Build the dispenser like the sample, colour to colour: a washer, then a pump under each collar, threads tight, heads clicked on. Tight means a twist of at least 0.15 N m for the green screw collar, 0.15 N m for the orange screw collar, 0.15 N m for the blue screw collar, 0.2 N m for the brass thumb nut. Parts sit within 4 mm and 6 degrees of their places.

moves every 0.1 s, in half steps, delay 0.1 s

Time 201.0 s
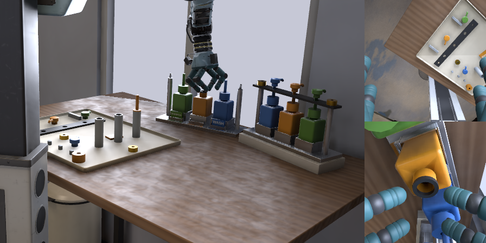C516 R528595652517597481574500567032t519476609i519524609m481524609r481476609e509507594 L384510648500600500600500492111t519566631i519434631m481434631r481566631e320468606

R476464486507520497500
R445454463513548496500
R413456438521578493500e571430448
R388462416525602494500e570434440
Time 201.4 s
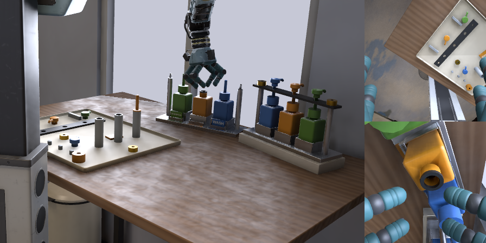C516 R523590649517597482583496556032t519476609i519524609m481525609r481476609e517500590 L384510648500600500600500492111t519566631i519434631m481434631r481566631e320468606

R373470405527616494500
R368478400525622498500
R366484400524624500500
R366488400522626501500
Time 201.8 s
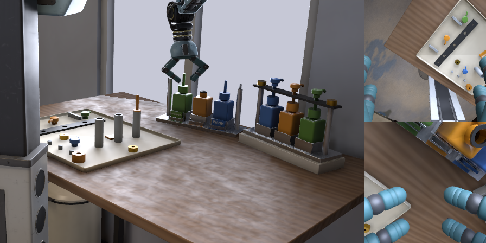C516 R504586635511599489599488497032t519476609i519524609m481525609r481476609e526492580 L384510648500600500600500492111t519566631i519434631m481434631r481566631e320468606

R366492400520626503500
R368496402519626505500e511502483
R373502405517620507500e503508494
R393512420513602508500e497512504
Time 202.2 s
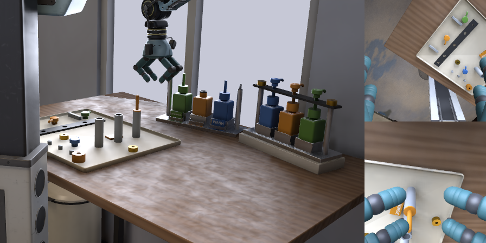C516 R483584620505600496575493434032t519476609i519524609m481525609r481476609e529492576 L384510648500600500600500492111t519566631i519434631m481434631r481566631e320468606

R417518436509578509500e493516509
R449518462503548507500
R475512480501526504500
hold
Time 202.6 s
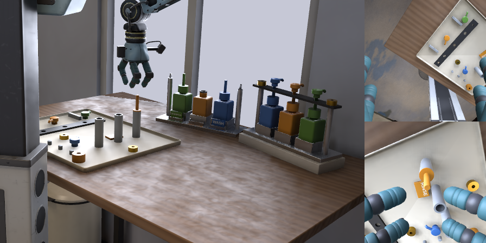C516 R471586611501600500542500409032t519476609i519524609m481525609r481476609e528495577 L383510648500600500600500492111t519566631i519434631m481434631r481566631e320468606

R497502495
hold
hold
hold
R498520498t500505500i500495500m500495500r500505500
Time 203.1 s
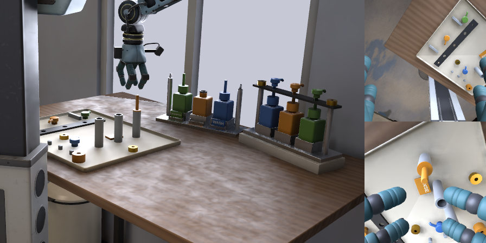C516 R470587611500600500539500408032t519476609i519524609m481525609r481476609e528495577 L384510648500600500600500492111t519566631i519434631m481434631r481566631e320468606

R496536497
R496550497t500501500i500499500m500499500r500501500
R498550498t500502499i500497499m500497499r500503499
R498544498t500501500i500499500m500500501r500501500
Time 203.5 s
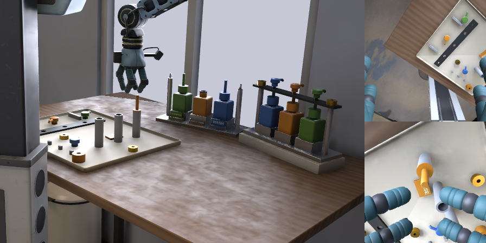C516 R470593611500600500539500408025t519479609i519521609m481521609r481479609e526497579 L384510648500600500600500492111t519566631i519434631m481434631r481566631e320468606

R500536498t500503499i500497499m500497499r500503499
Rt500503498i500496498m500496498r500504498
Rt500500501i500500501m500499500r500500501
Rt500499501i500501501
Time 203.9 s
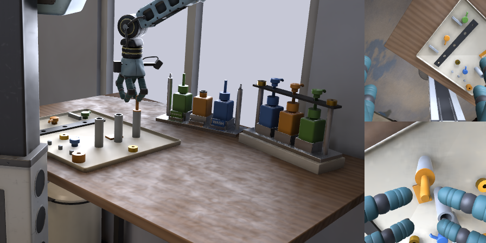C516 R470597610500600500539500408019t519482608i519518608m481518608r481482608e525500580 L384510648500600500600500492111t519566631i519434631m481434631r481566631e320468606

R498502498
hold
hold
Rt500505500i500495500m500496501r500505500
hold
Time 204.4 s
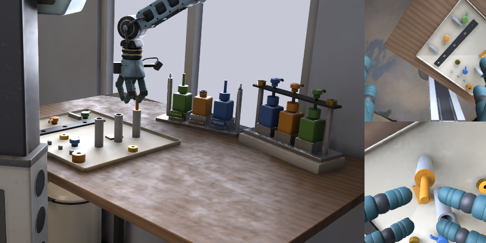C516 R470597610500600500539500408020t519482609i519518609m481518609r481482609e525500580 L384510648500600500600500492111t519566631i519434631m481434631r481566631e320468606

Rt500505500i500495500m500495500r500505500
Rt500505500i500495500m500495500r500505500
Rt500505500i500495500m500495500r500505500
Rt500505500i500495500m500495500r500505500
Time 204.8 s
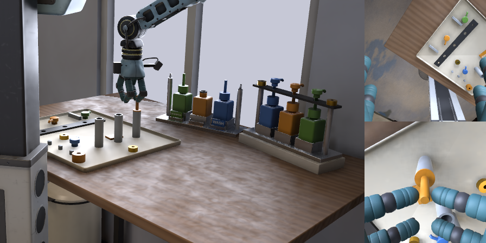C516 R470597610500600500539500408006t519489609i519512609m481512609r481489609e525500580 L384510648500600500600500492111t519566631i519434631m481434631r481566631e320468606

Rt500501500i500499500m500495500r500505500
Rt500499500m500495500r500505500
Ri500500499m500495500r500505500
Rt500503498i500497498m500499498r500501498
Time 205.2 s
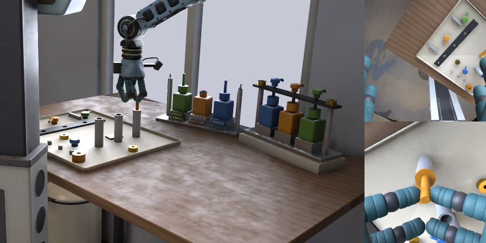C516 R470597610500600500539500408007t519489610i519512610m481507609r481493610e525500580 L384510648500600500600500492111t519566631i519434631m481434631r481566631e320468606

Rt500505497i500494496m500497496r500503496
Rt500507496i500491495m500494494r500506494
R500488498i500491494
R500466498i500492495
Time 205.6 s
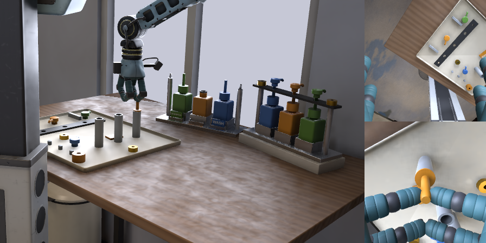C516 R470597610500600500539500408003t519491609i519510609m481506607r481494607e525499580 L384510648500600500600500492111t519566631i519434631m481434631r481566631e320468606

R500442498
R498424498e515460484
R498416498e515458482
R498412498
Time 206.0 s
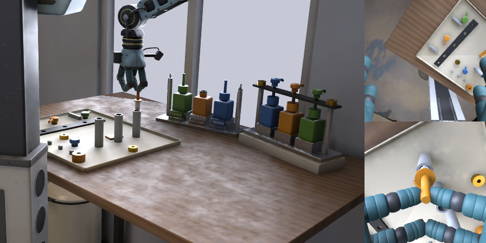C516 R470586611500600500539500408003t519491609i519510609m481506607r481494607e528494577 L384510648500600500600500492111t519566631i519434631m481434631r481566631e320468606

R513416510500504500500
R539424536500512500500
R569436565498522500500
R595450588498530500500
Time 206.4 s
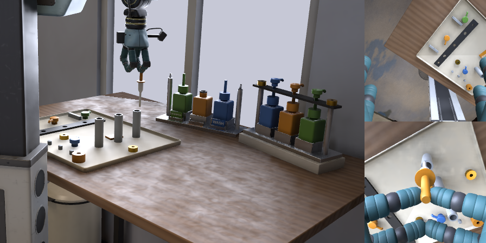C516 R474574615500600500534500406003t519491609i519510609m481506607r481494607e531490572 L383510648500600500600500492111t519566631i519434631m481434631r481566631e320468606

R612460601498534500500
R617468607500536500500
R620472610500538498500
R620476612502538498500e483490532
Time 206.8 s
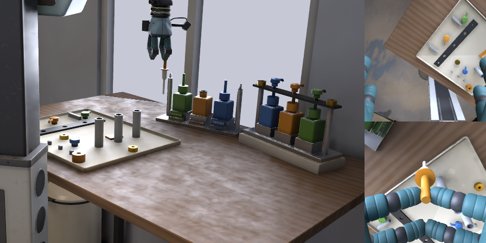C516 R492568632499600499516499401003t519491609i519510609m481506607r481494607e532489571 L384510648500600500600500492111t519566631i519434631m481434631r481566631e320468606

R622482612502538498500
R620488612502538498500
R608498600502536498500
R587510580503530496500
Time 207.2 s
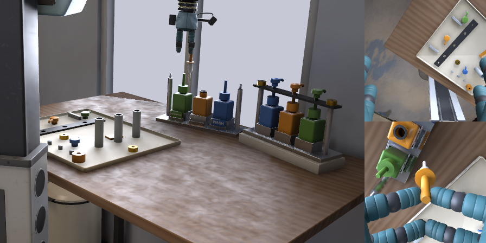C516 R511565650499600499495499400003t519491609i519510609m481506607r481494607e527488578 L384510648500600500600500492111t519566631i519434631m481434631r481566631e320468606

R560514554503520496500
R532512529
hold
hold
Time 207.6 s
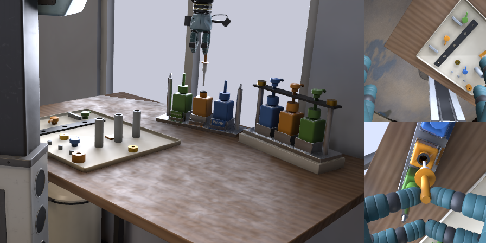C516 R519567657499600499487499401003t519491609i519510609m481506607r481494607e524490583 L384510648500600500600500492111t519566631i519434631m481434631r481566631e320468606

hold
hold
R498522500498500500500
R496542501496500499500
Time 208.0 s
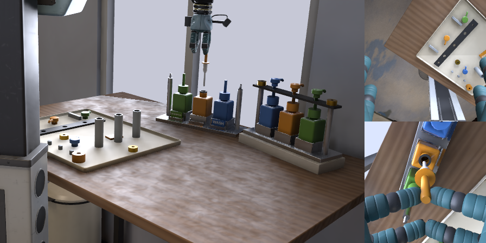C516 R519567657500600500487500401003t519491609i519510609m481506607r481494607e523491583 L384510648500600500600500492111t519566631i519434631m481434631r481566631e320468606

R496560501
R496566499
R498564498
R498556498500500500500
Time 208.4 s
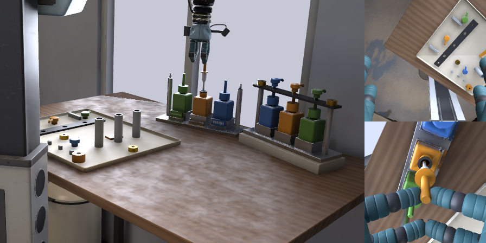C516 R519577657500600498487498401003t519491609i519510609m481506607r481494607e521495586 L384510648500600500600500492111t519566631i519434631m481434631r481566631e320468606

R499548496
R499540496
R498536498
R498534498
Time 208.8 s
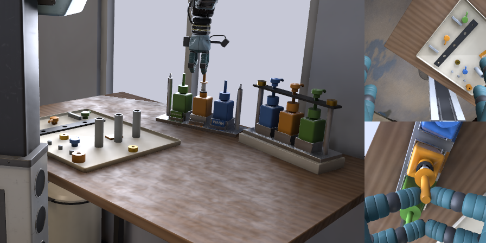C516 R519584657500600497487497401003t519491609i519510609m481506607r481494607e519499588 L384510648500600500600500492111t519566631i519434631m481434631r481566631e320468606

R498532498
R498530498
R498522498
hold
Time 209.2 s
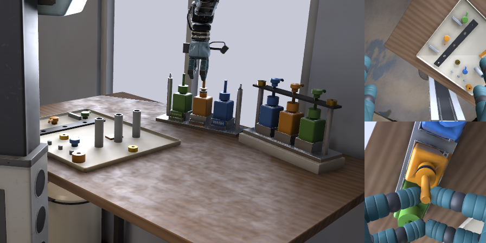C516 R519589657500600497487497401003t519491609i519510609m481506607r481494607e517501589 L384510648500600500600500492111t519566631i519434631m481434631r481566631e320468606

hold
hold
hold
Rt500503500i500493498m500497500r500503500
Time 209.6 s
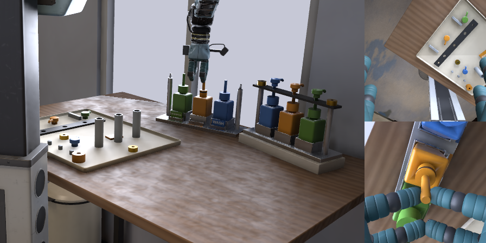C516 R519589657500600498487498401003t519491609i519510609m481506607r481494607e517502589 L384510648500600500600500492111t519566631i519434631m481434631r481566631e320468606

Rt500493512i500505512m500509514r500492514
Rt500472522i500529523m500533525r500467525
Rt500450520i500547521m500552522r500448522
Rt500453510i500546511m500550511r500450511
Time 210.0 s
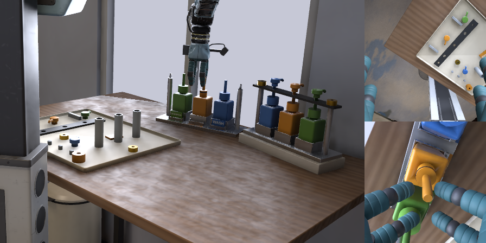C516 R519590657500600498486498401051t519464631i519532630m481532630r481469631e517502589 L384510648500600500600500492111t519566631i519434631m481434631r481566631e320468606

Rm500531501r500468501
Rm500516498r500484498
Rt500496499i500509499m500508498r500492498
hold
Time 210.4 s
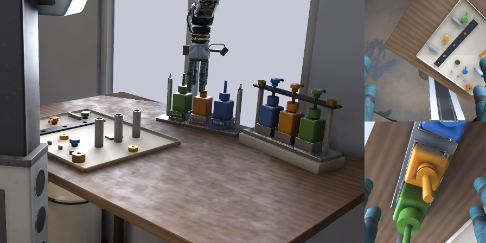C516 R519589657500600498487498401111t519435631i519563632m481564632r481436632e517502589 L384510648500600500600500492111t519566631i519434631m481434631r481566631e320468606

R498486498t500511499i500489499m500489499r500510499
R498460500i500489500m500488500
R488434484500496500500t500511500i500490500m500489500r500511500
R468420459500488500500t500512500i500490500m500489500r500511500
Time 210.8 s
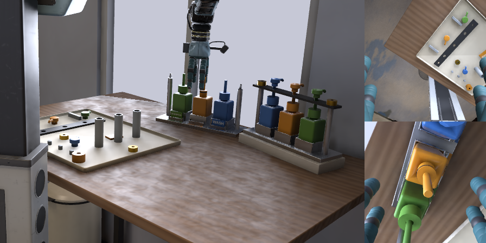C516 R518585657500600498487498401092t519446631i519554632m481554631r481445631e519499588 L384510648500600500600500492111t519566631i519434631m481434631r481566631e320468606

R443432424500480500500t500512500i500490499m500489500r500511500e556442438
R423460397500472500500t500511500i500490500m500489500r500511500
R410490378500468502500t500511500i500490500m500489500r500511500
R403512369500466502500t500512500i500489500m500489500r500511500
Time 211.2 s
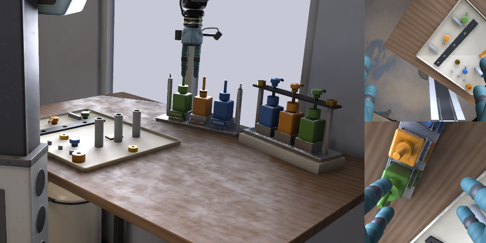C516 R509576644501600499500499400067t519460631i519543632m481542631r481457631e528492577 L384510648500600500600500492111t519566631i519434631m481434631r481566631e320468606

R399524369500466502500t500512500i500489500m500489500r500511500
R399530369500464502500t500512500i500489500m500488500r500512500
R399536369500464502500t500505500i500488500m500488500r500512500
R401538369497464504500t500505500i500489500m500495500r500507500
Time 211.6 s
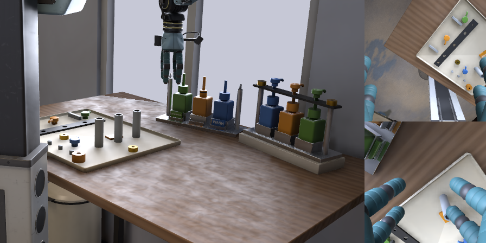C516 R494580624501600500518499402040t519474631i519531632m481529632r481471632e533492568 L384510648500600500600500492111t519566631i519434631m481434631r481566631e320468606

R401542369498466502500t500504500i500494500m500494500r500506500
R403544369498466502500t500502499i500497499m500496499r500503499
R403546371500466502500t500506499i500492498m500490498r500509498
R403546371500466502500t500501500i500498500m500498500r500502500
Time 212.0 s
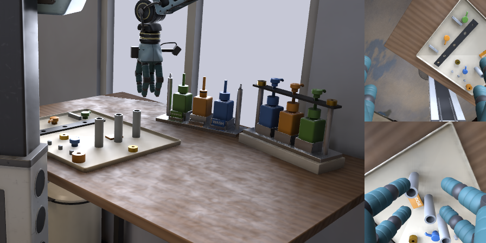C516 R478587604501600499537499407029t519477631i519523631m481523631r481477631e533496566 L384510648500600500600500492111t519566631i519434631m481434631r481566631e320468606

R403546373500466502500i500499500e484552524
R403548371500466502500e474562536
R404548374500466502500m500501500r500499500
R404548374500466502500
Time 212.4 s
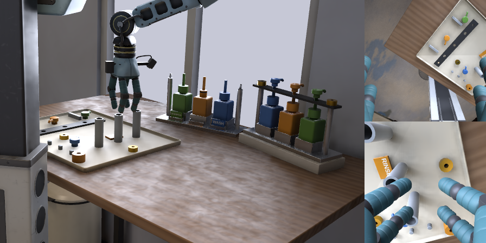C516 R464595584501600500553499415028t519478631i519522631m481522631r481478631e529505572 L384510648500600500600500492111t519566631i519434631m481434631r481566631e320468606

R406548376500466502500
R406550376500466502500
R414546387502470502500e414592545
R430538406502476502500
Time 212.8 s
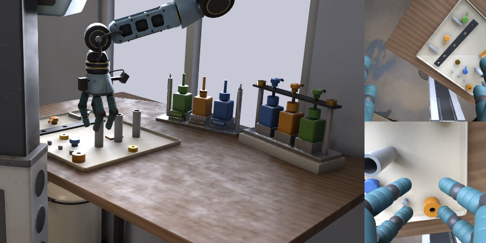C516 R449602565501600500568499427028t519478631i519522631m481522631r481478631e517520581 L383510648500600500600500492111t519566631i519434631m481434631r481566631e321468606

R450526433500482502500
R472516461
hold
hold
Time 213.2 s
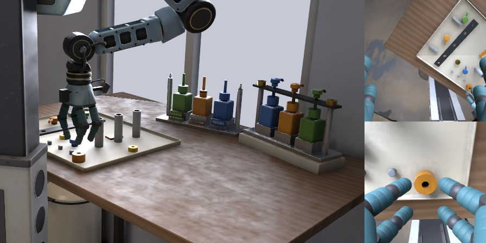C516 R443605556500600500573500432028t519478631i519522631m481522631r481478631e510527583 L383510648500600500600500492111t519566631i519434631m481434631r481566631e320468606

hold
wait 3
R500504498
R502504498
hold
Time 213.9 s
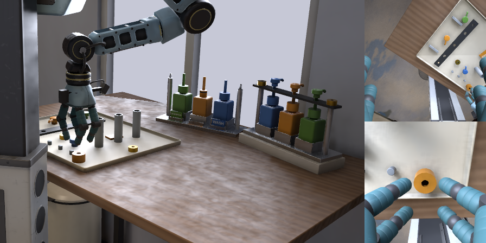C516 R443606556500600500574500432028t519478631i519522631m481522631r481478631e510527583 L383510648500600500600500492111t519566631i519434631m481434631r481566631e320468606

hold
hold
R500522500
R500540500
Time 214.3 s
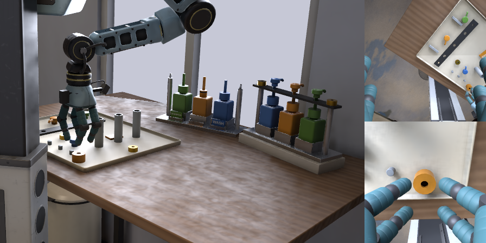C516 R443606556500600500574500432028t519478631i519522631m481522631r481478631e510527583 L383510648500600500600500492111t519566631i519434631m481434631r481566631e320468606

R500556500
R500558498
R500550498502500500500
R500540498
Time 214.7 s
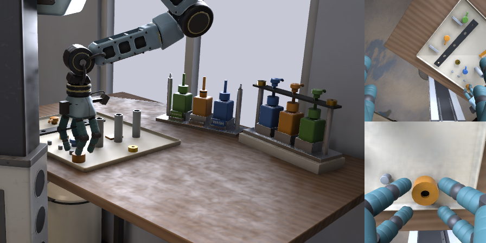C516 R443615557500600500574500432028t519478631i519522631m481522631r481478631e508531581 L383510648500600500600500492111t519566631i519434631m481434631r481566631e320468606

R500524498
hold
hold
hold
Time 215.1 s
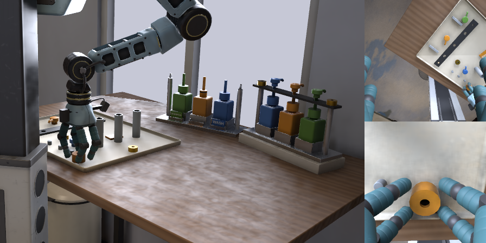C516 R443617557500600500574500432028t519478631i519522631m481522631r481478631e508532581 L383510648500600500600500492111t519566631i519434631m481434631r481566631e320468606

Rt500506500i500494500m500494500r500506500
Rt500504499i500497499m500497499r500504499
Rt500509497i500487496m500487496r500513496
Rt500505500i500496500m500495500r500505500
Rt500502501
